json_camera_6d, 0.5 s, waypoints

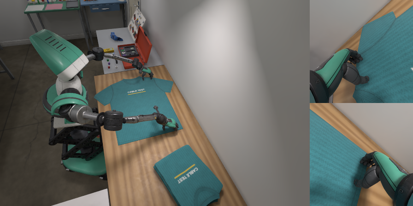R 107 189 1295, -4 67 74, 95 -20 23, 60, tips 15 9 124, 21 84 125, 4 84 125, -12 86 122, -28 87 109. L -74 -238 1669, -4 66 75, -95 20 -23, 60, tips 15 -10 125, 21 -84 125, 4 -84 125, -12 -85 121, -27 -84 111. Base. Camera 1100, 4 -67 -74
{"right": {"position": [0.107, 0.189, 1.295], "rotation": [-0.302, -0.715, 0.630, 0.952, -0.197, 0.232], "gripper": 0.060, "thumb": [0.015, 0.009, 0.124], "index": [0.021, 0.084, 0.125], "middle": [0.004, 0.084, 0.125], "ring": [-0.012, 0.086, 0.122], "little": [-0.028, 0.087, 0.109]}, "left": {"position": [-0.074, -0.238, 1.669], "rotation": [0.303, 0.727, -0.616, -0.952, 0.204, -0.227], "gripper": 0.060, "thumb": [0.015, -0.010, 0.125], "index": [0.021, -0.084, 0.125], "middle": [0.004, -0.084, 0.125], "ring": [-0.012, -0.085, 0.121], "little": [-0.027, -0.084, 0.111]}, "base": [0.000, 0.000, 0.000]}

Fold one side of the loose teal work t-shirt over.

{"right": {"position": [0.107, 0.193, 1.299], "rotation": [-0.303, -0.715, 0.630, 0.952, -0.200, 0.231], "gripper": 0.061, "thumb": [0.015, 0.010, 0.125], "index": [0.021, 0.084, 0.125], "middle": [0.004, 0.084, 0.125], "ring": [-0.012, 0.085, 0.122], "little": [-0.028, 0.087, 0.109]}, "left": {"position": [-0.074, -0.235, 1.672], "rotation": [0.303, 0.727, -0.616, -0.952, 0.204, -0.228], "gripper": 0.061, "thumb": [0.015, -0.009, 0.125], "index": [0.021, -0.085, 0.126], "middle": [0.004, -0.084, 0.125], "ring": [-0.012, -0.085, 0.121], "little": [-0.028, -0.087, 0.109]}, "base": [0.000, 0.000, 0.000]}
